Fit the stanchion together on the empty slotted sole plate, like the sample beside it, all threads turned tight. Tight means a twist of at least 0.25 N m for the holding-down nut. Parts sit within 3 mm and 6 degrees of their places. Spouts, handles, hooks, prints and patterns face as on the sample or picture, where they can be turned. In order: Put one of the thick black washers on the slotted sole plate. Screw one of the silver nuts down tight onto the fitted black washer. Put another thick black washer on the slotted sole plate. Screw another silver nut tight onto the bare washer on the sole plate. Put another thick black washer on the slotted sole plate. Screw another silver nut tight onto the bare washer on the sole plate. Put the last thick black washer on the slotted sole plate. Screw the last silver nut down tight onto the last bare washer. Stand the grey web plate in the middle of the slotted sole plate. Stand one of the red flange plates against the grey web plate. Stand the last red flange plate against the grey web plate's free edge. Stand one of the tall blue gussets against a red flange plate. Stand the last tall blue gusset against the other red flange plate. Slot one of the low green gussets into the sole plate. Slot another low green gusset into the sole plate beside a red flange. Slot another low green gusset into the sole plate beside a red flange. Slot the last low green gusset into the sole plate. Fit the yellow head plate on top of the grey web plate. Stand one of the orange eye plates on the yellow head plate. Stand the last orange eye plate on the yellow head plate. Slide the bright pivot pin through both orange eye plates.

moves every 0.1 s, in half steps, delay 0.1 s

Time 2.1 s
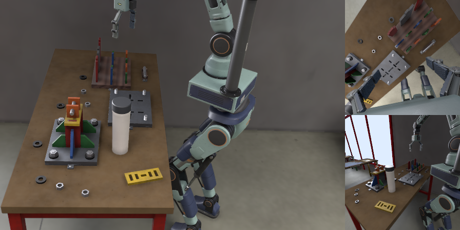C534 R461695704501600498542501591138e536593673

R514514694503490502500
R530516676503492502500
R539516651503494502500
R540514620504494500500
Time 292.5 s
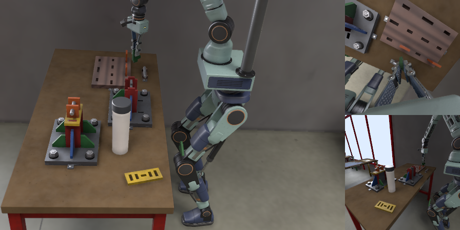C534 R477734730499600501432499573009e526597703

R555510402498566499500
R549510398498562499500
R541510395498558499500
R533510393498552499500
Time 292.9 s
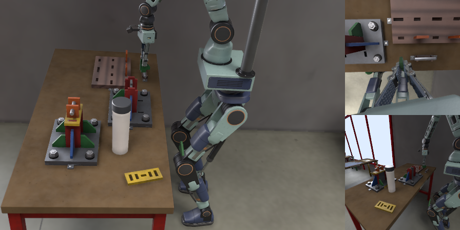C534 R489737709500600501473499596009e532593690

R522510391498538499500
R512512389498524499500
R500516388498512499500
R490520396
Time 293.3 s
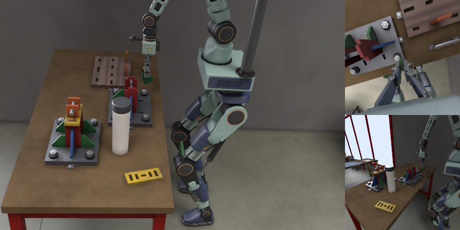C534 R493739685501600501498499600009e535592678

R485528417498496499500
R485536438497488501500
R489534465497490501500
R494524487
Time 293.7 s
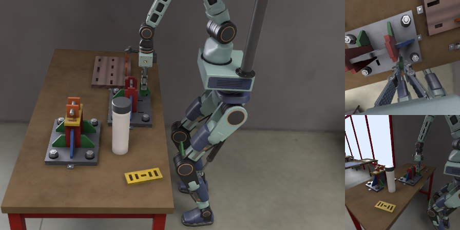C534 R490747669501600501493499600009e529597669

R498510496
R498502499500498500500
R499498502
hold
